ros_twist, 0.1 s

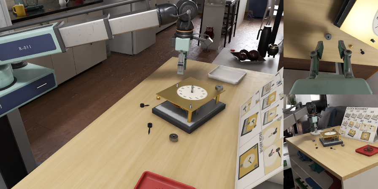R 693 401 102, 0 0 -100, 20 -98 0, 42. Base. Camera 996 -444 489, -44 75 -50, 87 50 -1

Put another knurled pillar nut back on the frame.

twist: {linear: {x: -0.014, y: 0.003, z: -0.102}, angular: {x: 0.01, y: -0.06, z: 1.15}}
gripper: {position: 0.042}
cmd_vel: {linear: {x: 0.000, y: 0.000}, angular: {z: 0.00}}
